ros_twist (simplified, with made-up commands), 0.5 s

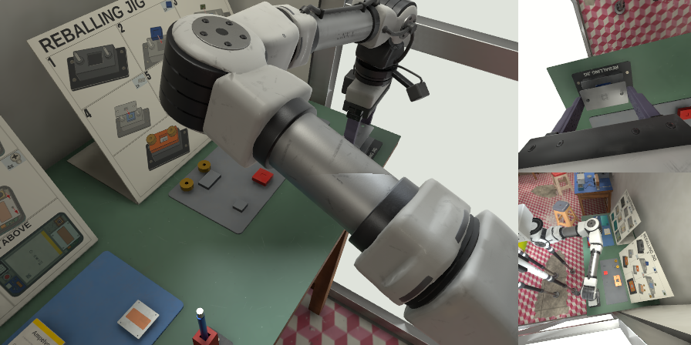R 495 -418 59, 0 0 -100, 8 100 0, 78. Base. Camera 397 197 546, 31 -62 -72, -88 -48 3

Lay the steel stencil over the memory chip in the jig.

twist: {linear: {x: 0.000, y: 0.000, z: -0.017}, angular: {x: 0.00, y: 0.00, z: -0.02}}
gripper: {position: 0.075}
cmd_vel: {linear: {x: 0.000, y: 0.000}, angular: {z: 0.000}}
